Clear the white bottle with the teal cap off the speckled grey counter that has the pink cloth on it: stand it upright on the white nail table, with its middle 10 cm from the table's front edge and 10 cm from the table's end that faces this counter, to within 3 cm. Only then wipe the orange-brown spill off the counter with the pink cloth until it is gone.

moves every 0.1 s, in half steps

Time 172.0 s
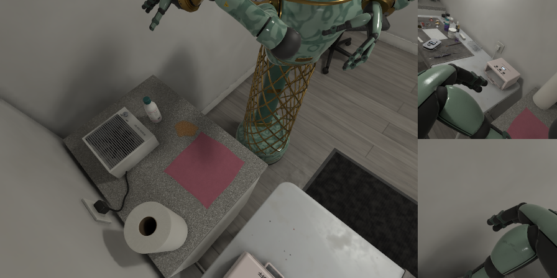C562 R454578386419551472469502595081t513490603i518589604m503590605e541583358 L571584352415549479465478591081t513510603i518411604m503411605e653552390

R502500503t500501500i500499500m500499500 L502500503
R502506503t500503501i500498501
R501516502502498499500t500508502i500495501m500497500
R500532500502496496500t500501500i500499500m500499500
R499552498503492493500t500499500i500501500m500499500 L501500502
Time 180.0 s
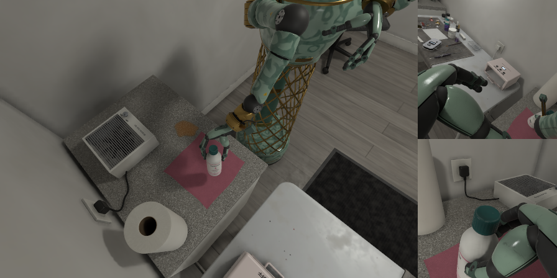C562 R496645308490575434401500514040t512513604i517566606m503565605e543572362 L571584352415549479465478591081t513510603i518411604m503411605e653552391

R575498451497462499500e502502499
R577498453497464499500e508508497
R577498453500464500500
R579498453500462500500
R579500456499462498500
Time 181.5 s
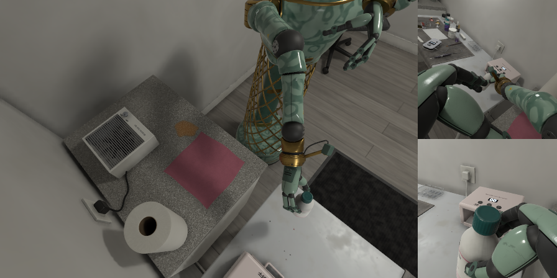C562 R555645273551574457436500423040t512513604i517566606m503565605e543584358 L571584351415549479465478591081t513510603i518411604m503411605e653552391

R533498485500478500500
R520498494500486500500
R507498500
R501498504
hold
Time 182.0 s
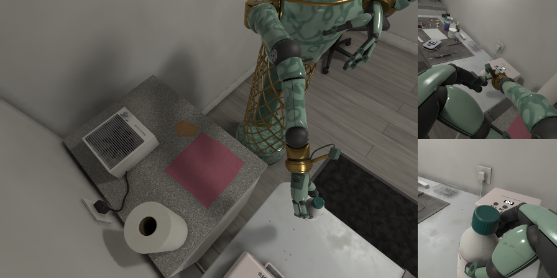C562 R560645271555574462443500418040t512513604i517566606m503565605e543590357 L571584352415549479465478591081t513510603i518411604m503411605e653552391

hold
hold
hold
R497500507 L499502503
R497510507e497520499 L499512503e500516493
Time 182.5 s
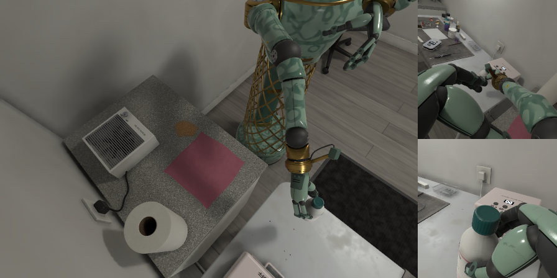C562 R560646270555574462442500418040t512513604i517566606m503565605e543590357 L571584352415549479465478591081t513510603i518411604m503411605e653552391

R498526508e497536499 L498528504e499532496
R495540508e499550498 L498542504e499544496
R497548507e499558498 L499550503e500548493
R497550507e499560498 L499552503e499546491
R497544507e500556500 L499546503e500544493
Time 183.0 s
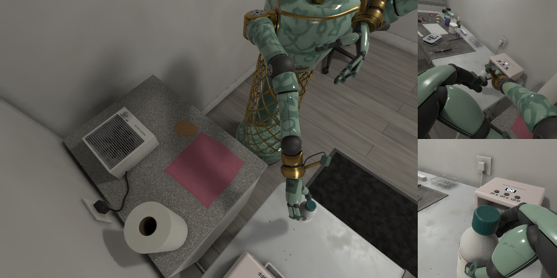C562 R560658271555574462442500418040t512513604i517566606m503565605e543602357 L571597351415549479465478591081t513510603i518411604m503411605e653562390

R497540507t503512498e500552500 L498542504e499544496
R498540508e500552500 L498542504e499546496
R497540507e500550500 L499542503e501546494
R497532507e500544500 L499534503e502544496
R497516507e501530502 L499520503e502534499
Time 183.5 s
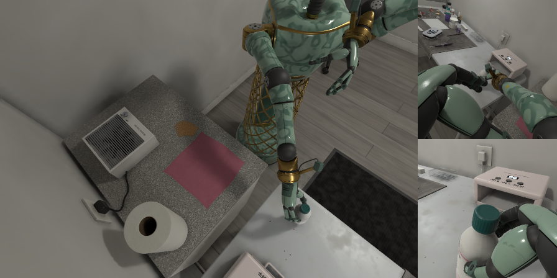C562 R560669271555574462442500418040t514513604i517566606m503565605e543613357 L571608351415549479465478591081t513510603i518411604m503411605e653574390

Re501516497
Rt501512499
hold
hold
L499500503
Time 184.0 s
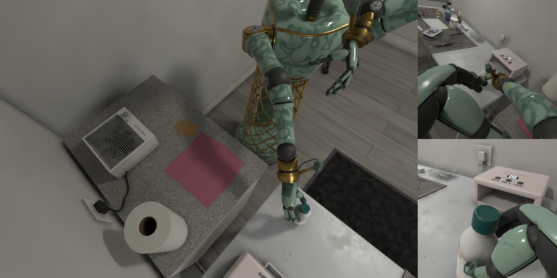C562 R560669271555574462442500418040t513513604i517566606m503565605e543614357 L571608352415549479465478591081t513510603i518411604m503411605e653576391

R497502507502496503500
R498504508504492509500
R498506511505490516500
R498508511509486521500
R497512509509488518500
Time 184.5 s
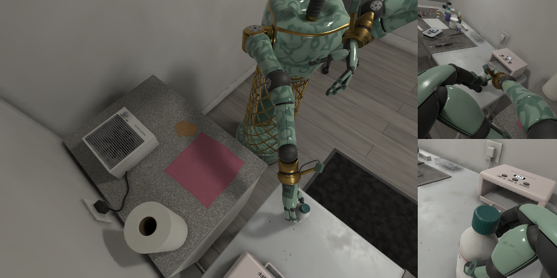C562 R559671272548583471450498413040t513513605i517566606m503565605e544616357 L571608352415549479465478591081t513510603i518411604m503411605e653576391

R498514511504494509500
R498514511
R495510508500498500500t500512498m501497499
hold
hold
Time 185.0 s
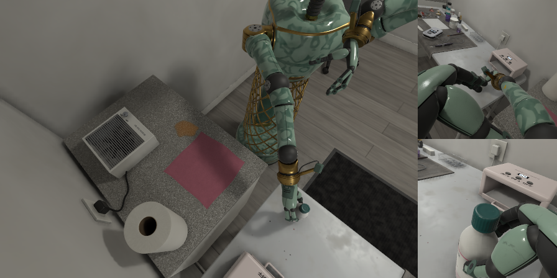C562 R559673272546584473452498412040t515513604i518566606m504565605e544619357 L571607352415549479465478591081t513510603i518411604m503411605e653576391

R497508507
Rt498511498i499490498
hold
Rt499506499i500495499m500499500
Rt500501500i500500501m500500501
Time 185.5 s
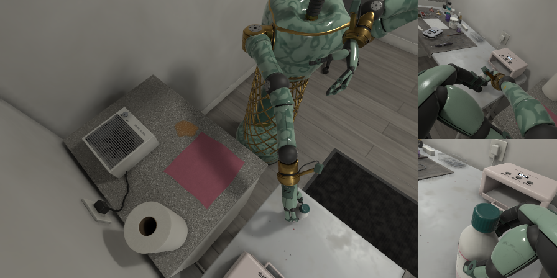C562 R559673272546584473452498412040t515513604i518566605m504565605e544619357 L571608352415549479465478591081t513510603i518411604m503411605e653576391

Rt500499500i500502500m500502500
Rt500497500i500503500m500503500
Rt500496500i500503500m500504499
Rt499492500i500507500m500508500
Rt499486500i500512500m500514500
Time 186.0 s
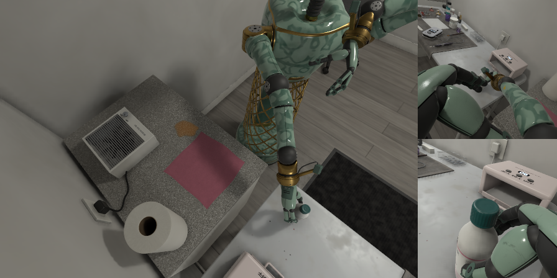C562 R559674272546584473452498412053t515507604i518573606m504571605e544619357 L571608352415549479465478591081t513510603i518411604m503411605e653576391

R498498508t498488500
hold
Ri499502500
hold
hold
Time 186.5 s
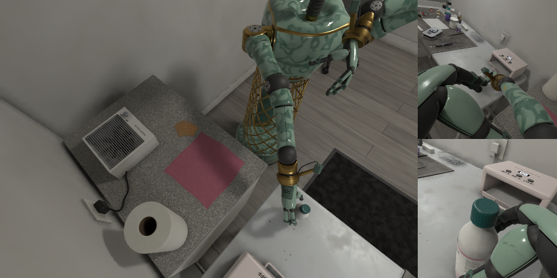C562 R559674272546584473452498412072t513496604i518582606m504581605e544619357 L571608352415549479465478591081t513510603i518411604m503411605e653576391

R495494508500502500500
R490486511
R482470516500504500500
R473452520500508500500
R463436527502510499500
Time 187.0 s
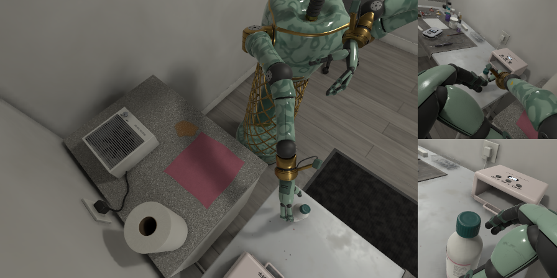C562 R555666275545585471448498414073t513496604i517582606m504581605e543609358 L571608352415549479465478591081t513510603i518411604m503411605e653576391

R456424531502510499500
R447422537502512499500
R437432546502514499500
R432452554502516499500
R432476556500524500500
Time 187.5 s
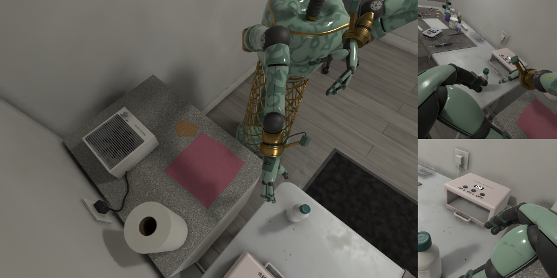C562 R539649286542584466437500422073t513496604i517582606m504581605e537587367 L571608352415549479465478591081t513510603i518411604m503411605e653576391

R433496558499532503500
R434510560498534504500
R436518559498536504500
R437522558499536503500e501492509
R437522558498536504500e496494505
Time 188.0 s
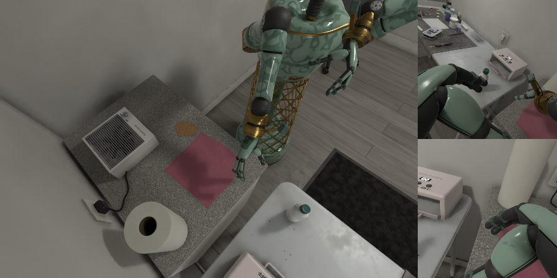C562 R522652301527584453416497446073t513496604i517582606m504581605e537579373 L571608352415549479465478591081t513510603i518411604m503411605e653576391

R434522557498536504500e501498502
R434520557498536501500
R437520558498536501500
R437522558498536504500
R437522558498536504500
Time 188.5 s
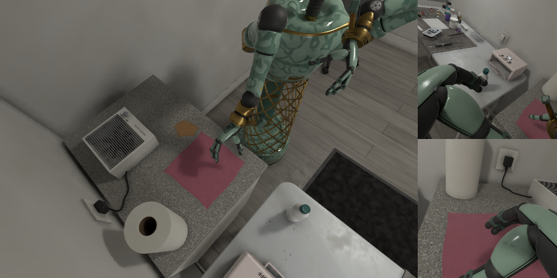C562 R505657315510583445404494474073t513496604i517582606m504581605e535578374 L571608352415549479465478591081t513510603i518411604m503411605e653576391

R439520556498536504500
R439520556498536504500
R443518552499534503500
R451516546498530501500
R464512536498522501500
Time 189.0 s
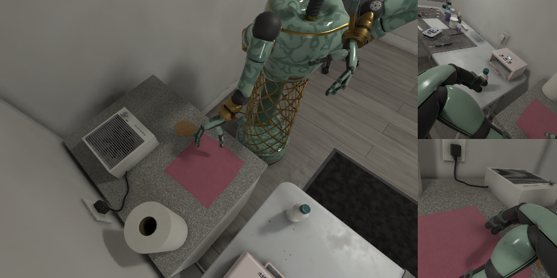C562 R488662330489582443401492508073t513496604i517582606m504581605e531581371 L571608352415549479465478591081t513510603i518411604m503411605e653576391

R476508525499514503500
R487504513499508503500
hold
hold
Re494500499
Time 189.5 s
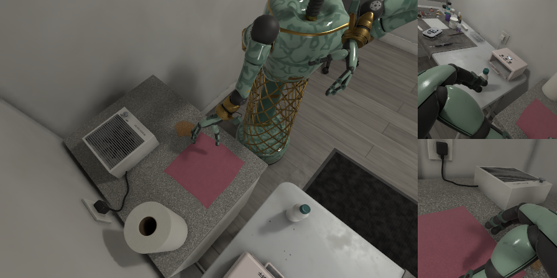C562 R485663332486581444401491513073t513496604i517582606m504581605e530582370 L571608352415549479465478591081t513510603i518411604m503411605e653576391

hold
hold
hold
hold
hold
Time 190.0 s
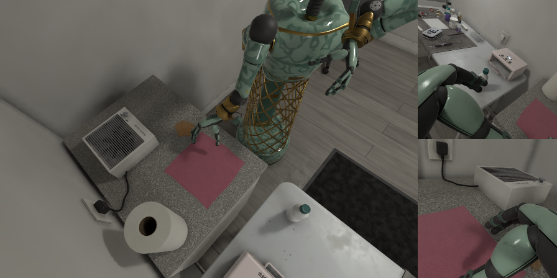C562 R485663332486581444401491512073t513496604i517582606m504581605e529582371 L571608352415549479465478591081t513510603i518411604m503411605e653576391

R501498504
hold
R502500503
R502500503
hold
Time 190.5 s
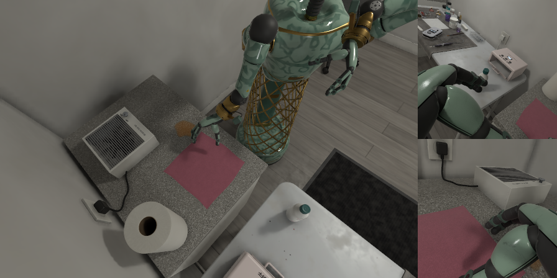C562 R485663332486581444401491512073t513496604i517582606m504581605e529582371 L571608352415549479465478591081t513510603i518411604m503411605e653576391

R501500502t500505500i500497500m500495500
R499506496t500506500i500490500
R497514488t500506500m500495500
R494524480t500506500i500497499m500495500
R494532473t500505500i500498499m500495500
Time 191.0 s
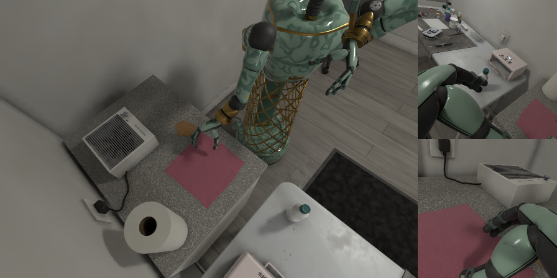C562 R484667328486581444401491512058t513504604i517573605m504575605e529585368 L571608352415549479465478591081t513510603i518411604m503411605e653576391

R494534476t500505500i500499500m500498500
R496530483t500502500m500498500
R498524489t500504500i500496500
R499520496t499500500i500499500
R499514498
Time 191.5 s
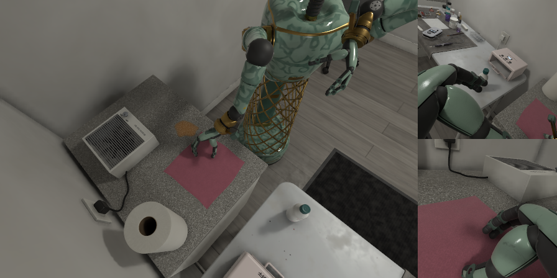C562 R483674324486581444401491512051t514508604i517570605m504572605e528593363 L571608352415549479465478591081t513510603i518411604m503411605e653576391

R500510500t499499500
hold
Rm499499500
Rt497498500
hold
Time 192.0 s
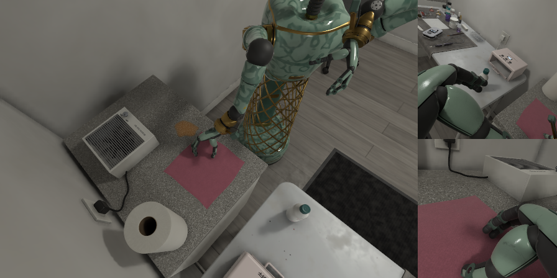C562 R483674324486581443401491512051t514508604i517571605m504573605e527594362 L571608352415549479465478591081t513510603i518411604m503411605e653576390

Rt497504500i500496500m499496500
Rt498512500i500488500m499488500
hold
Rt498511500i500488500m499488500
Rt499510500i500488500m499488500
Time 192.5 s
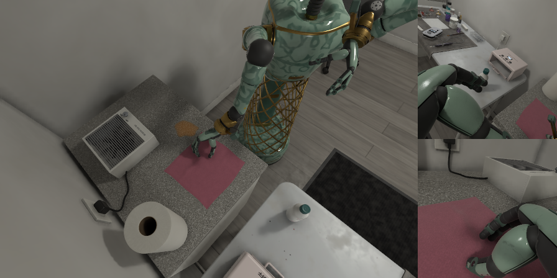C562 R483674324485581443401490513031t513519605i517558605m504567605e528594362 L571608352415549479465478591081t513510603i518411604m503411605e653576390

Rt499510500i500489500m499488500
Rt499510500i500494500m499488500
Rt500503500i500496500m499487500
R504510499t500504500m499486499
Rm499485499
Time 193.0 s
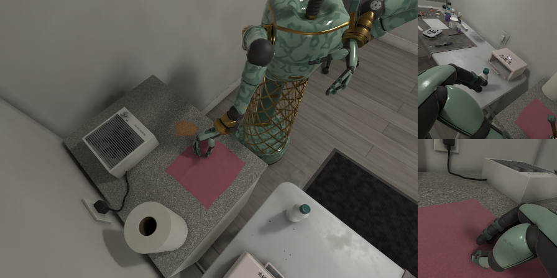C562 R483674324484581443401489513014t513528605i517549606m504562607e528594362 L571608352415549479465478591081t513510603i518411604m503411605e653576390

Rt500503499i500497499m499496498
Rt501509497i500492497m499495497
R503512501501500494500t501514495i500488496m499492497
R497510509501504494500t501514495i499489496 L498500501
R488508522499508496500t501511496
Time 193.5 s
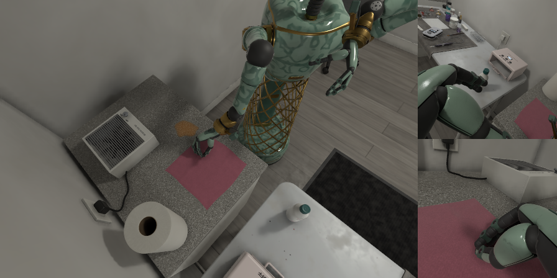C562 R482674324484581444402490514000t512537602i517543604m504557604e528594362 L571608351415549479465478591081t513510603i518411604m503411605e653576390

R474508541501516497500i499493497
R459508558501524497500i500492497
R444506572501528497500e462498508
R436506578501530497500t501493502i501506501m500499504e456498509
R436504578501532497500i500506501e462502508
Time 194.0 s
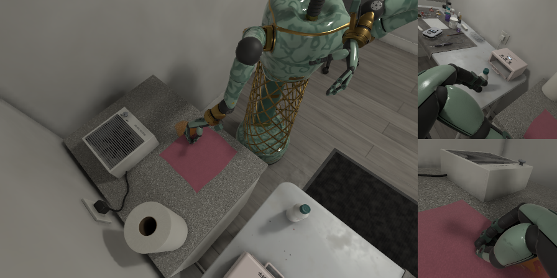C562 R469675341472581449407491536000t512535603i518545605m504545601e520592364 L571607352415549479465478591081t513510603i518411604m503411605e653576391

R438504576500534500500t501493502e467504507
R438506574500532500500m499505505
R439506575502530499500m499508506
R444504579502524499500m499511507
R455506582500518500500m499512507
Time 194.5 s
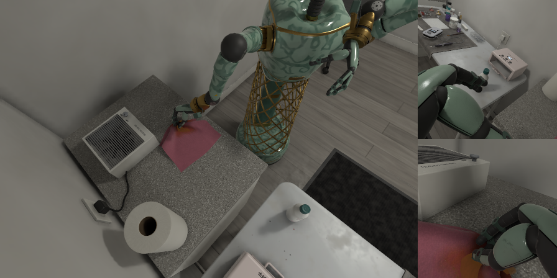C562 R454674360461581457419492558002t513530604i518549605m504541603e510592368 L571608352415549479465478591081t513510603i518411604m503411605e653576391

R495506580m499513506
R538508569500502500500m499514506e481494515
R566510528502498499500m499515505e510498493
R572510486m499513504e540504474
R545512449502498496500e546508472
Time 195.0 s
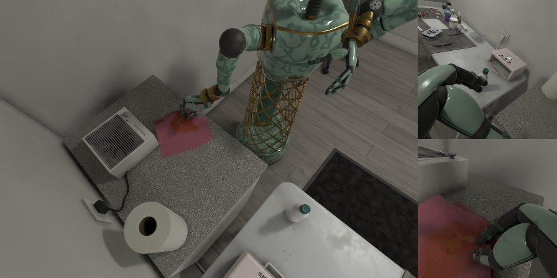C562 R465673368459581458420490559014t513530604i518549605m505565610e510590370 L571607352415549479465478591081t513510603i518411604m503411605e653576390

R507512426501496497500e532510479
R464512433499496496500m498492499e500514493
R434512464499496496500m498490499
R442512517498496497500m499491498
R471512557498496497500m499492499
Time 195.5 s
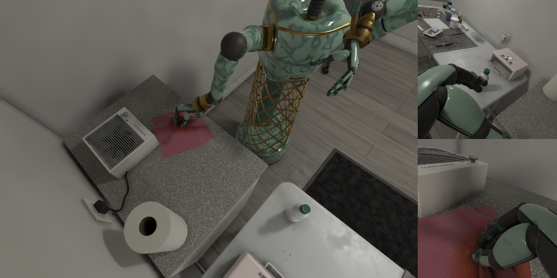C562 R456674360461581457418490556005t513530604i518549605m503547604e509592369 L571608351415549479464478591081t513510603i518411604m503411605e653576390

R523510561
R565508541499498498500m499502503e504494499
R573506495499496498500m499504504
R558508450501496497500m499505503
R514510426m500502502
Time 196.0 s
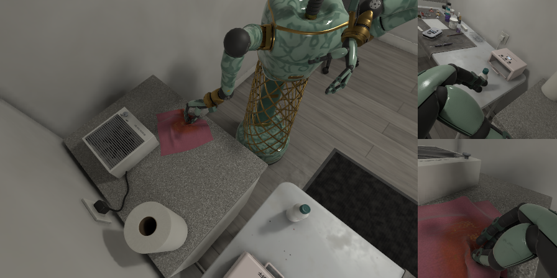C562 R468674361461581456417490555006t513530604i518549605m503549606e513590369 L571607353415549479465479591081t513510603i518411604m503411605e653576390

R469512427501496497500e502514489
R440510463e468512506
R431510511499496498500
R467508552m500507504
R518506567499498498500m500511505 L495498508
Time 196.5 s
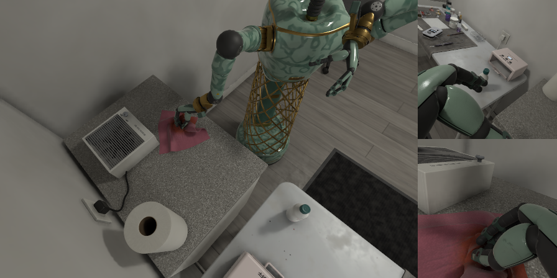C562 R458674359463581455415491552003t513530604i518549605m504542603e507591370 L571608351415549479465478591081t513510603i518411604m503411605e653576390

R559506543499498498500m499512505
R576508503500498500500m499512505e530502480 L501500504
R555510457502496499500m499507503 L503502501
R521512426
R475512428499496496500m499495499 L499502496
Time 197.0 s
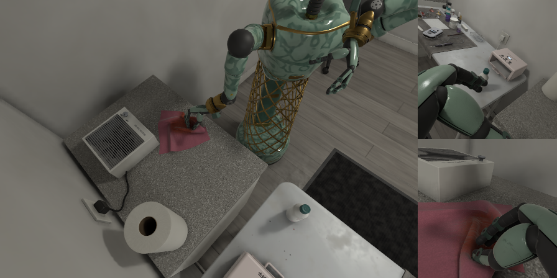C562 R470674355463581454414489551011t513530604i518549605m504559608e514590368 L572607353415549479465478591081t513510603i518411604m503411605e653576390

R441512453499496496500m499494499
R437512503m499494499e453506516
R459510551499496498500m499498501
R508508564499496498500m499503503
R554506551499498498500m499507505
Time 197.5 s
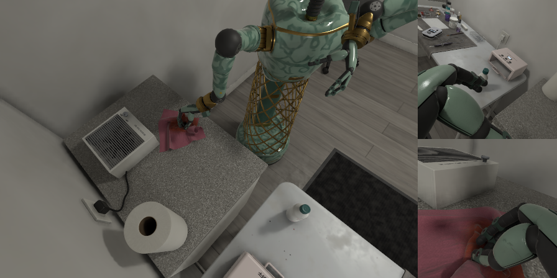C562 R463674358466581453412491547004t513530604i518549605m503545603e507590371 L570608351415549479465478591081t513510603i518411604m503411605e653576390

R575506509499498498500m499508505e530502483
R573508462501496497500e546506475 L506500501
R561512429502484496500e544508476
R548514412501472497500e531510482
R539514406499468496500m500494499
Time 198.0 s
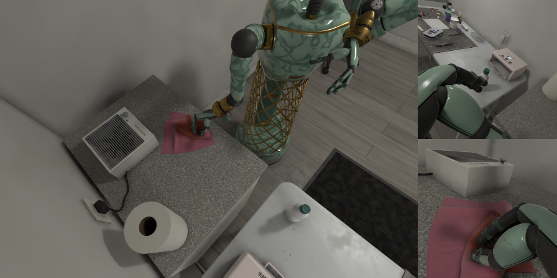C562 R477673348470581450408489538010t513530604i518549605m503556608e517590367 L572607353415549479465478591081t513510603i518411604m503411605e653576390

R536514405499466496500m500493498
R534512406499466496500m500492498 L493502497
R533512407499466496500m500493499e510514489
R534510409499466498500e505516490
R535508411499466498500
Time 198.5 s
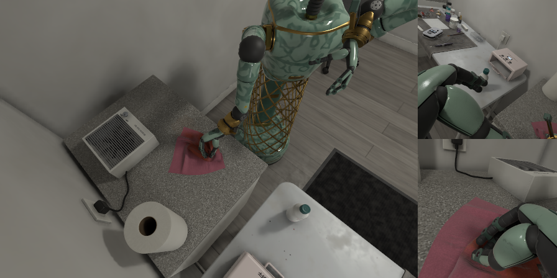C562 R487674323487581444401490509004t513530604i518549605m504545604e522592364 L571608352415549479465478591081t513510603i518411604m503411605e653576390

R534508416499468498500
R530508425499472498500m499503502
R522508445499478498500m499505503
R514508467499486498500m499506503
R508506483m500507504
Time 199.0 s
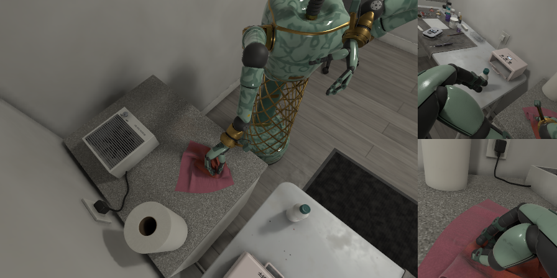C562 R494674306500581442401491487004t513530604i518549605m503544603e525596362 L571608352415549479465478591081t513510603i518411604m503411605e653576390

Rm500508504
Rm500508504
Rm500509505
Rt499496500i500504500m500514504
R499504503t500488500i500512500m500522503
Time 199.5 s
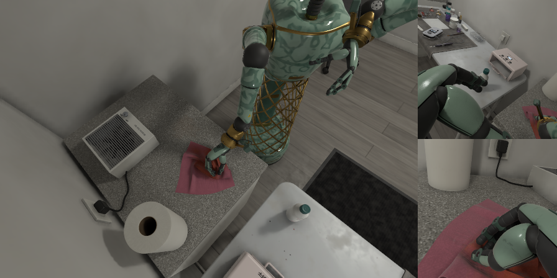C562 R494674306500581442401491487008t513528604i518550605m504548604e525596362 L571608352415549479465478591081t513510603i518411604m503411605e653576390

R499498506t500480500i500519500m500535501
R497486514t500474500i500525500m500540498
R497472521t500469499i500528500m500542493
R500456529t500475498m500529493
R500444533500498500500t500485498m500509499
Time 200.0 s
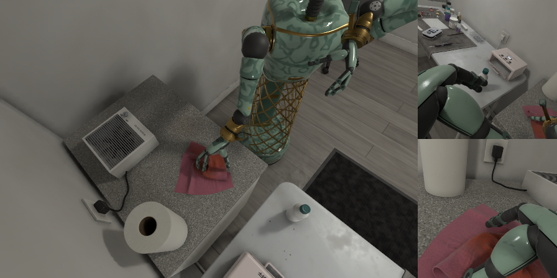C562 R494667310501581442401492487081t513492604i518585605m504601600e525589365 L570608352415549479465478591081t513510603i518411604m503411605e653576391

R501434531500496500500i500505499m500493504
R502428525497496499500i500504499m500489505e525450539
R500430519497496499500m500492503
R500438514497496499500
R500450512
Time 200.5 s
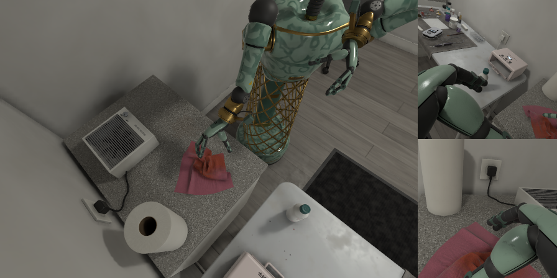C562 R494649315504580440402492483081t513489603i518588605m504590605e529576377 L571608352415549479465478591081t513510603i518411604m503411605e653576391

R499460510498498501500e525486520
R500474507498498501500e521494510
R501486504
R501492502
hold
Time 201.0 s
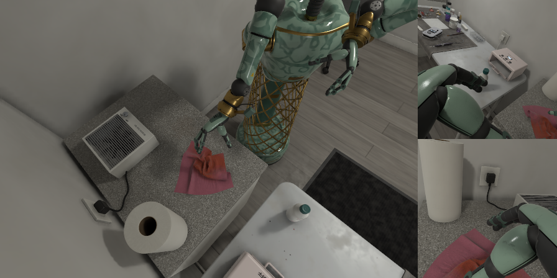C562 R494643316504580440402491482081t513489603i518588605m504590605e533573381 L571608352415549479465478591081t513510603i518411604m503411605e653576391

hold
hold
hold
hold
hold
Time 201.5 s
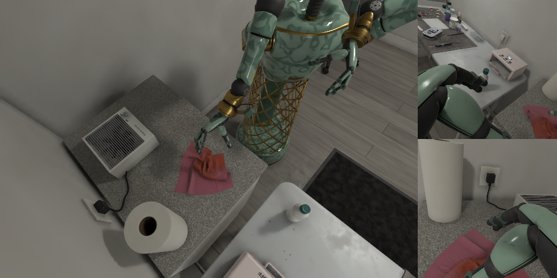C562 R494643316504580440402491482081t513489603i518588605m504590605e533573381 L571608352415549479465478591081t513510603i518411604m503411605e653576391

hold
hold
hold
hold
hold
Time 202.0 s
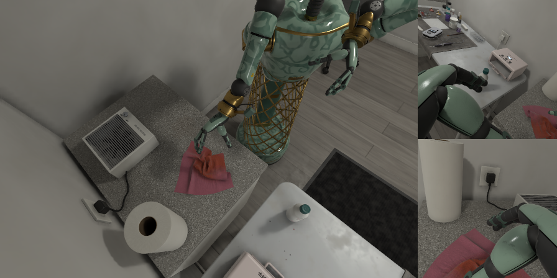C562 R494644316504580440402491482081t513489603i518588605m504590605e533573381 L571608352415549479465478591081t513510603i518411604m503411605e653576391

hold
hold
hold
hold
hold
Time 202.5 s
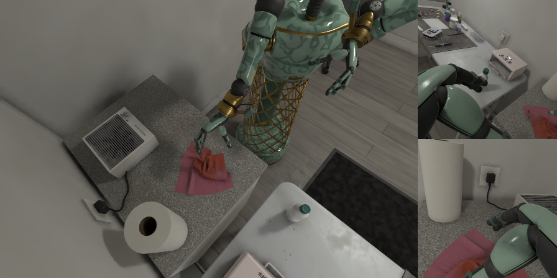C562 R494644316504580440402491482081t513489603i518588605m504590605e533573381 L571608352415549479465478591081t513510603i518411604m503411605e653576391

done
